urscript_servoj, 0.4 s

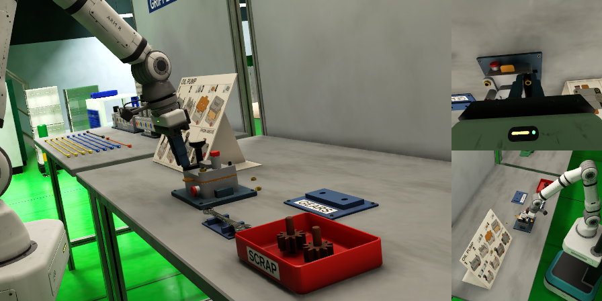R joints -31 13 124 -5 33 20, 448 223 88, 17 5 -98, -26 97 1, 18. Torso joints 442. Camera 355 -971 301, 16 97 -17, 97 -18 -13
servoj([-0.5415, 0.2342, 2.1565, -0.0796, 0.5756, 0.3425])
rq_move(214)
set_torso([0.442])

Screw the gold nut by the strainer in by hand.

servoj([-0.5646, 0.2371, 2.1529, -0.1092, 0.5501, 0.3900])
rq_move(216)
